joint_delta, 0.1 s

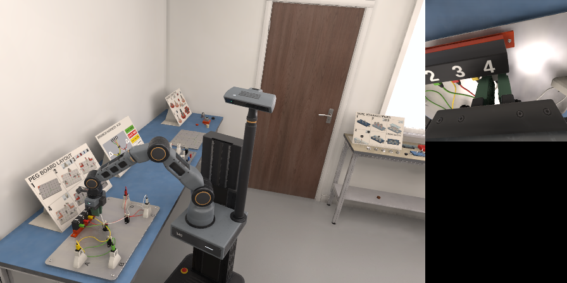R joints 55 36 89 -1 54 19, 352 -421 65, 0 -2 -100, -96 -28 0, 10. Torso joints 466. Base. Camera 1106 553 987, -82 -40 -41, -47 88 7

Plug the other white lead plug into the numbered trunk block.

R504518471498506497490 B500500500
